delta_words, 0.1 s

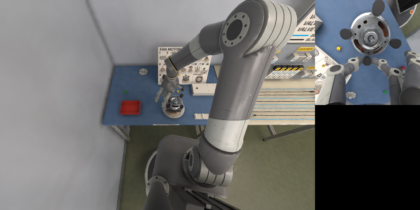R 84 734 480, 0 100 -1, -67 -1 -75, 20, tips 0 -24 176, 30 107 170, 0 19 177, -30 106 171. Base. Camera 872, 0 88 47, 100 0 0

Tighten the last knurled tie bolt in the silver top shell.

R left 1 tipaway 5 cw 12 tipright 5 close 15t500504499i500493504m500495499r500495503 B500500500
